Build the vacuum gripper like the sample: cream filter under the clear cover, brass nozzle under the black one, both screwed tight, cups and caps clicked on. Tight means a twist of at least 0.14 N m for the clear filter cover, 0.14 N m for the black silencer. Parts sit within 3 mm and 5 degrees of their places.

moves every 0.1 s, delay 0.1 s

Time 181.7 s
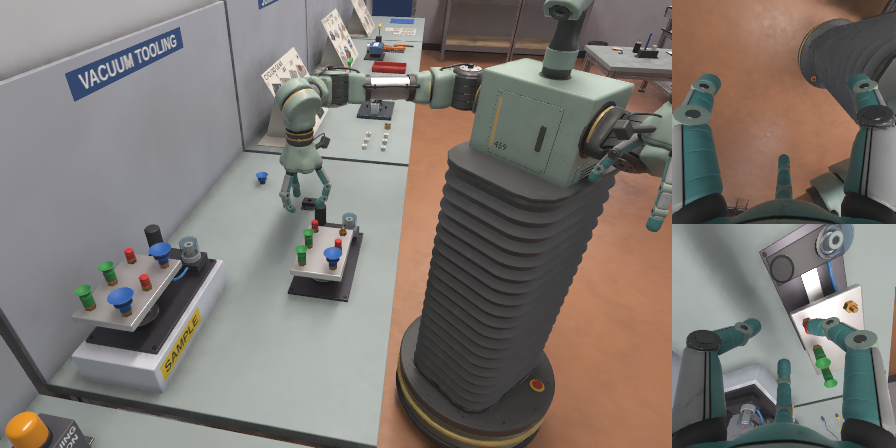C535 R482631469500600500542500409060t500462647i533519646m467519646e500585534 L626584396500600500441500581142t500582647i571459647m429459647e682558369

R473512565
R472512565
R473512565
R473512565
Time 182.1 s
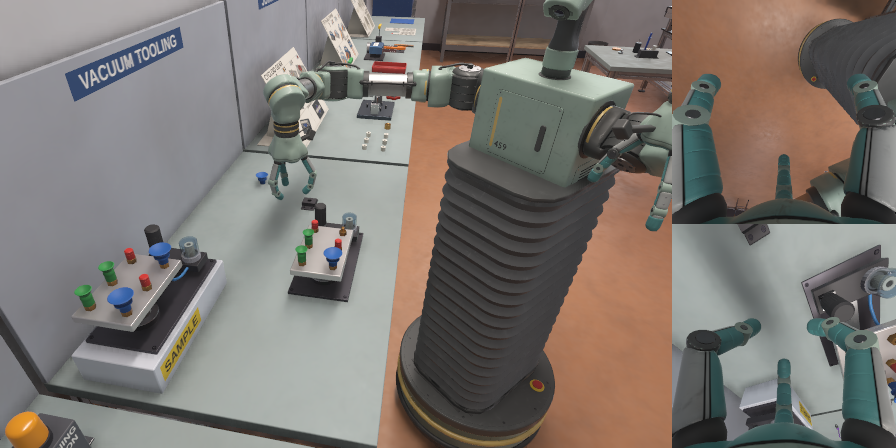C535 R471636493500600500542500409060t500462647i533519646m467519646e502588556 L626584396500600500441500581142t500582647i571459647m429459647e682558369

R473512564
R473512564
R473513564
R473512565
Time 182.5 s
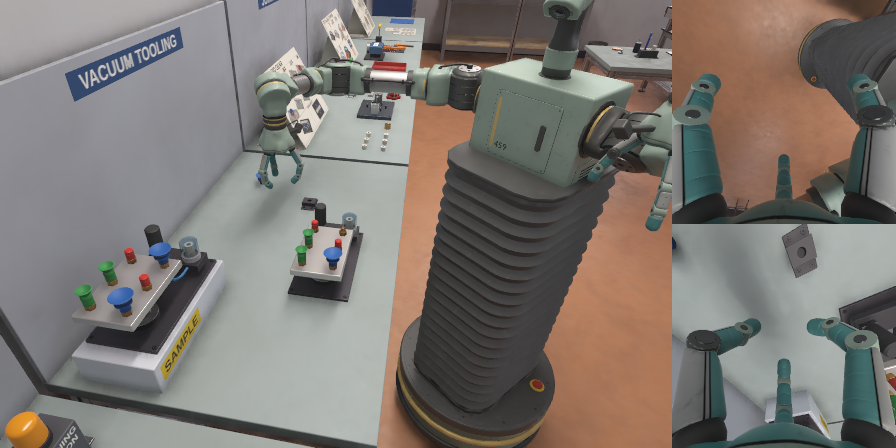C535 R463640512501600500542500409060t500462647i533519646m467519646e504588567 L626584397500600500441500581142t500582647i571459647m429459647e682558369

R473512565
R473512564
R475512560
R477511555
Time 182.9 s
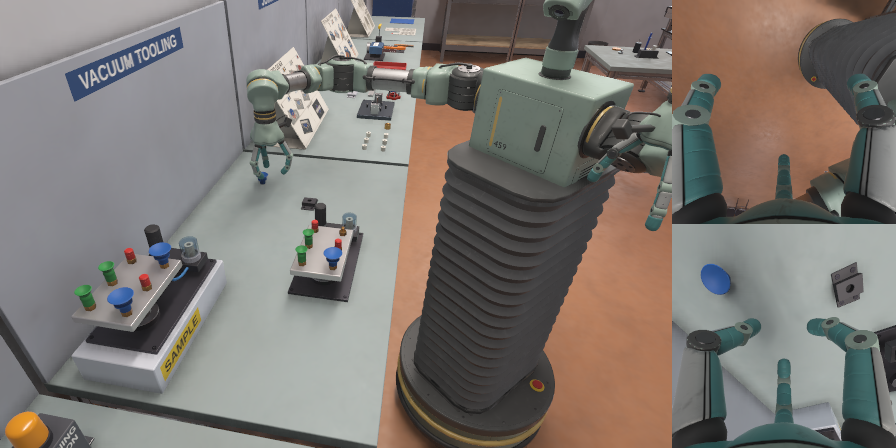C535 R454645533501600500542500409060t500462647i533519646m467519646e508589577 L626584397500600500441500581142t500582647i571459647m429459647e682558369

R480510548
R483510541
R487511534
R490512528
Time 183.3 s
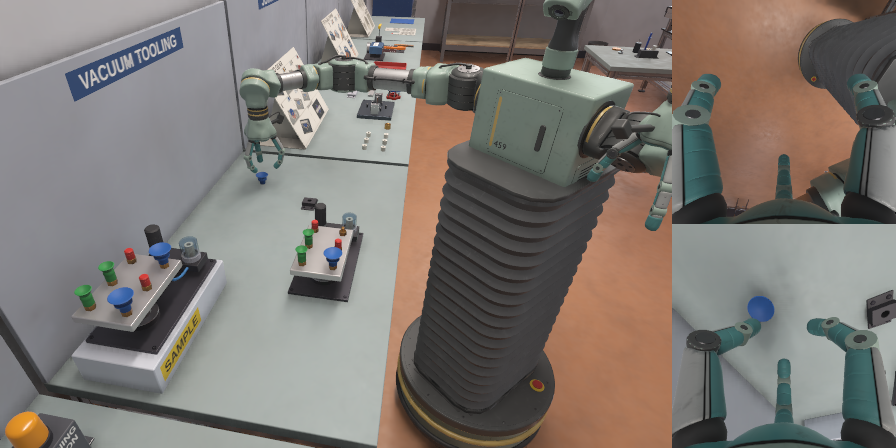C535 R447649549501600500542500409060t500462647i533519646m467519646e510590581 L626584397500600500441500581142t500582647i571459647m429459647e682558369

R492512521
R494512516
R496513511
R498513507
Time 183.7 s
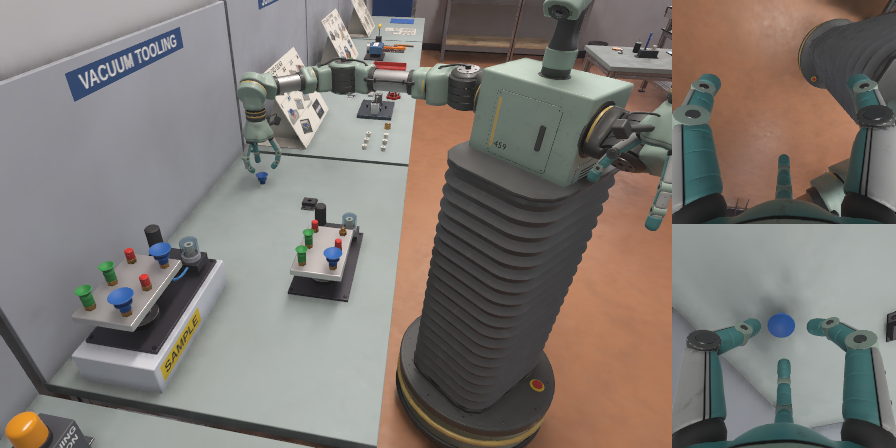C535 R444654557501600500542500409060t500462647i533519646m467519646e510592581 L626584397500600500441500581142t500582647i571459647m429459647e681558369

R500509503
hold
hold
hold
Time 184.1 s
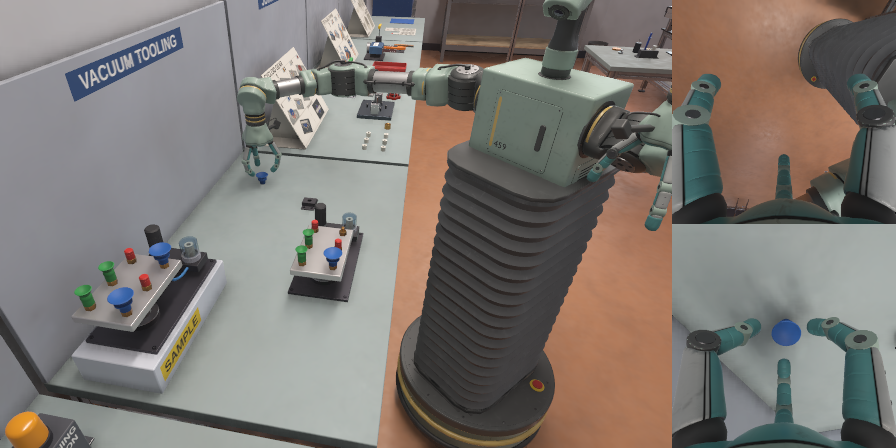C535 R443657557500600500542500409060t500462647i533519646m467519646e510593580 L626584397500600500441500581142t500582647i571459647m429459647e681558369

hold
hold
hold
R502497499
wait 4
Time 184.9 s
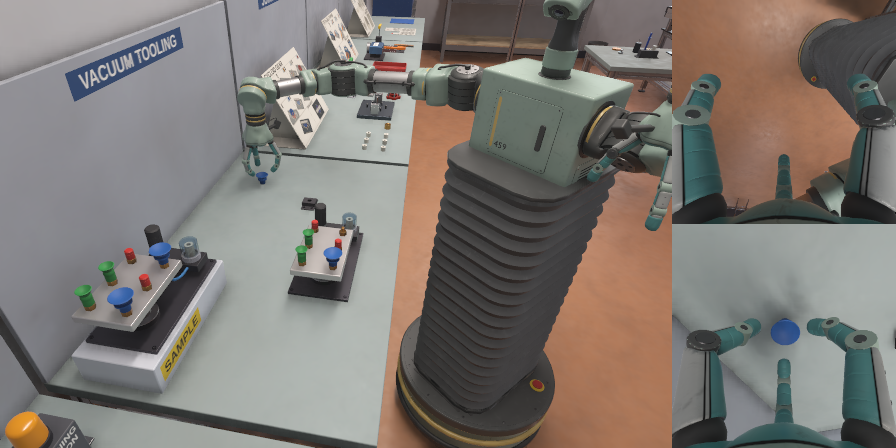C535 R444656557500600500541500409060t500462647i533519646m467519646e510593581 L626584397500600500441500581142t500582647i571459647m429459647e681558369

R502508498t500504500i497498501m504498501
R502517496
R501523496t500501500i499500500m501500500
R501521498t500507499i492496498m507496498
R501514499t500501500i499499500m501499500
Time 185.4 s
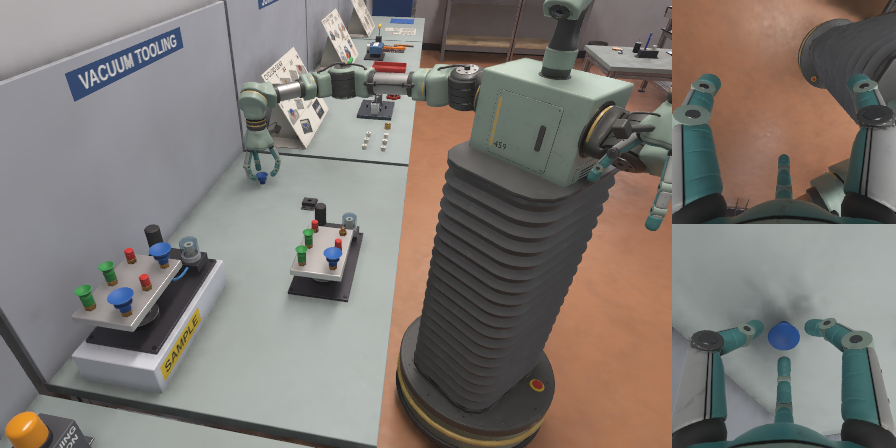C535 R444662556501600500541500409054t500465647i530518647m470518647e510596579 L626584397500600500441500581142t500582647i571459647m429459647e681558369

hold
hold
Ri501501500
hold
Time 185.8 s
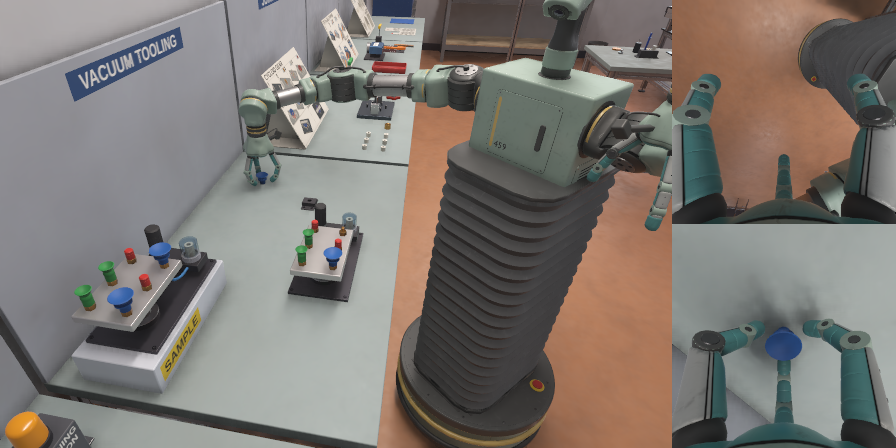C535 R444665556500600500541500409051t500467647i529516647m471517647e510597579 L626584397500600500441500581142t500582647i571459647m429459647e681558369

hold
Rt500509500i492496500m508496500
Rt500512500i490494500m511494500
Rt500512500i490494500m511494500
Rt500502499i498498499m502498499
Rt500505498i493496497m507496497
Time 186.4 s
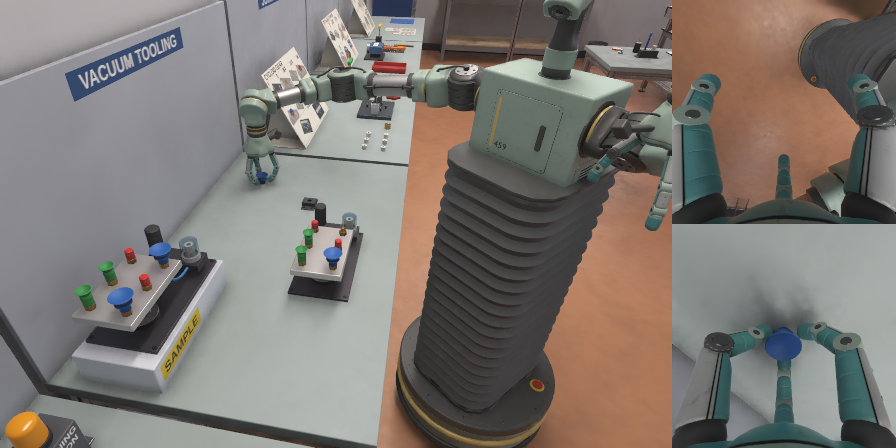C535 R444665556500600500541500409031t500478647i521512647m480512647e510597579 L626584397500600500441500581142t500582647i571459647m429459647e681558369

Rt500510496i488493494m512493494
Rt500514495i483490492m517490492
hold
R503494497500497501500
